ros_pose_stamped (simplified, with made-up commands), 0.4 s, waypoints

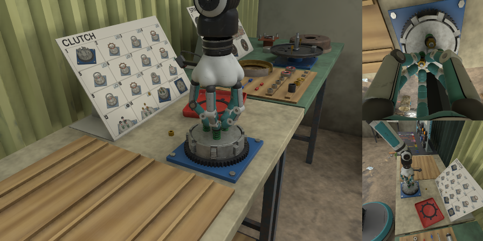R 556 2 104, 0 0 -100, -91 -41 0, 23, tips 0 -21 147, 20 -6 146, 12 14 146, -12 16 146, -18 -4 146. Camera 331 532 398, 46 -76 -45, -87 -49 -6
pose: {position: {x: 0.5559, y: 0.0025, z: 0.1036}, orientation: {x: 0.841, y: -0.541, z: -0.002, w: 0.001}}
gripper: {position: 0.0231}
thumb: {thumb_x: 0.0000, thumb_y: -0.0208, thumb_z: 0.1470}
index: {index_x: 0.0201, index_y: -0.0059, index_z: 0.1464}
middle: {middle_x: 0.0116, middle_y: 0.0136, middle_z: 0.1458}
ring: {ring_x: -0.0123, ring_y: 0.0157, ring_z: 0.1458}
little: {little_x: -0.0181, little_y: -0.0035, little_z: 0.1459}

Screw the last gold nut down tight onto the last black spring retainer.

pose: {position: {x: 0.5865, y: -0.0053, z: 0.1340}, orientation: {x: 0.927, y: -0.375, z: 0.000, w: 0.001}}
gripper: {position: 0.0239}
thumb: {thumb_x: 0.0000, thumb_y: -0.0211, thumb_z: 0.1471}
index: {index_x: 0.0198, index_y: -0.0059, index_z: 0.1458}
middle: {middle_x: 0.0115, middle_y: 0.0145, middle_z: 0.1464}
ring: {ring_x: -0.0129, ring_y: 0.0161, ring_z: 0.1459}
little: {little_x: -0.0192, little_y: -0.0051, little_z: 0.1462}
